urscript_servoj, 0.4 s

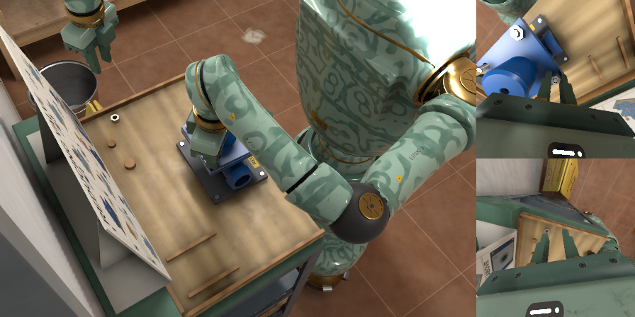R joints 124 42 -108 83 -109 110 -117, 564 -271 147, -1 -1 -100, -87 -49 1, 27. L joints 99 17 -72 95 142 -138 -101, 483 44 132, 0 0 -100, 78 63 0, 16. Torso joints 257. Base. Camera 742 456 898, -33 -42 -84, -83 55 4
servoj([2.1720, 0.7263, -1.8863, 1.4524, -1.8944, 1.9262, -2.0338]) # right
rq_move(193) # right
servoj([1.7272, 0.2908, -1.2539, 1.6512, 2.4749, -2.4092, -1.7639]) # left
rq_move(217) # left
set_torso([0.257])
set_base([0.000, 0.000, 0.0000])

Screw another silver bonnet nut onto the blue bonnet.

servoj([2.1719, 0.7255, -1.8868, 1.4489, -1.8940, 1.9268, -2.0371]) # right
servoj([1.7069, 0.2848, -1.2299, 1.6504, 2.4689, -2.4366, -2.2610]) # left
rq_move(255) # left
set_base([0.000, 0.000, -0.0006])
